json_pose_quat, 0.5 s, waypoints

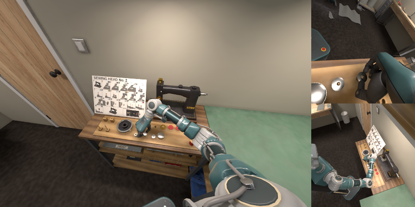R 490 -89 30, 1 -1 -100, -36 93 -1, 11, tips 17 27 106, 18 64 107, 7 44 68, -10 41 61, -21 40 55. Base. Head -21 44. Camera 131 -32 653, 68 -25 -69, -35 -94 0
{"arm": {"position": [0.490, -0.089, 0.030], "rotation": [0.004, -0.181, 0.984, -0.005], "gripper": 0.011, "thumb": [0.017, 0.027, 0.106], "index": [0.018, 0.064, 0.107], "middle": [0.007, 0.044, 0.068], "ring": [-0.010, 0.041, 0.061], "little": [-0.021, 0.040, 0.055]}, "base": [0.000, 0.000, 0.000], "head": [-0.360, 0.762]}

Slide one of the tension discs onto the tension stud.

{"arm": {"position": [0.498, -0.111, 0.064], "rotation": [0.106, -0.206, 0.969, -0.085], "gripper": 0.009, "thumb": [0.017, 0.029, 0.105], "index": [0.018, 0.062, 0.106], "middle": [0.007, 0.044, 0.069], "ring": [-0.011, 0.041, 0.060]}}
